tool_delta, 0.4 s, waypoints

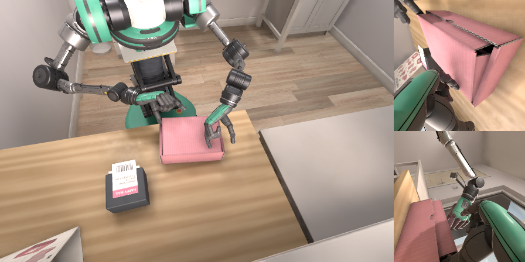R -61 585 434, 64 46 -62, 74 -60 31, 63, tips 16 -6 124, 15 101 125, 6 43 74, -10 40 66, -21 39 60. L 116 597 333, 28 63 -72, 94 -34 7, 46, tips 15 -5 124, 14 -88 126, 7 -44 75, -10 -40 66, -21 -39 60. Base. Camera 1447, 4 84 53, 100 -5 0

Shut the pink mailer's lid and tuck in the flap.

R495494490501500500498t501502500i500500500m500500501l500500500 L502500503500500500501t500500500i502499499m500500500r500500501l500500501 B500500500
